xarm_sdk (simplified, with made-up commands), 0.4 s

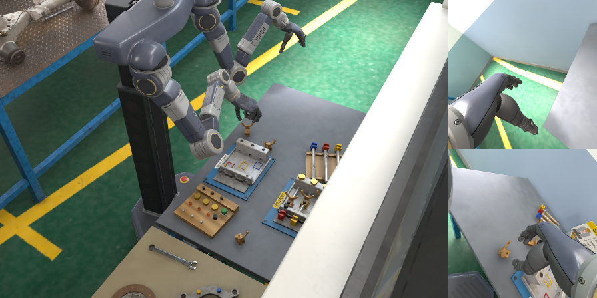R 290 128 101, 0 0 -100, 95 31 0, 42, tips 15 18 124, 24 75 126, 6 75 125, -10 40 66, -21 39 59. L 360 521 222, 0 0 -100, -67 -74 0, 96, tips 15 12 123, 21 -106 124, 4 -106 125, -13 -107 122, -28 -104 102. Base. Camera 747 -1220 1358, -27 65 -71, 93 37 -2
right.set_servo_cartesian([289.7, 127.8, 100.8, -179.8, 0.1, 108.1])
right.set_gripper_position(371)
right.move_thumb(14.7, 18.1, 124.1)
right.move_index(23.7, 74.8, 125.5)
right.move_middle(6.0, 75.0, 125.2)
right.move_ring(-9.8, 39.9, 66.0)
right.move_little(-21.2, 39.1, 59.1)
left.set_servo_cartesian([360.4, 520.9, 221.7, 179.9, 0.1, -42.2])
left.set_gripper_position(850)
left.move_thumb(15.0, 12.0, 123.1)
left.move_index(21.1, -105.7, 124.2)
left.move_middle(4.0, -106.2, 125.3)
left.move_ring(-12.5, -106.9, 121.5)
left.move_little(-28.1, -104.4, 102.2)
base.move(0.0, 0.0, 0.0)

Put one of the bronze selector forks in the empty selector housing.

right.set_servo_cartesian([289.6, 127.6, 92.4, -179.8, 0.1, 108.1])
right.set_gripper_position(368)
right.move_thumb(14.5, 18.4, 124.3)
right.move_index(23.8, 75.0, 125.6)
right.move_middle(6.0, 75.2, 125.3)
right.move_ring(-9.4, 39.9, 65.8)
right.move_little(-20.8, 39.1, 59.1)
left.set_servo_cartesian([360.3, 521.5, 221.3, 179.8, 0.1, -42.1])
base.move(-0.1, 0.0, 0.0)
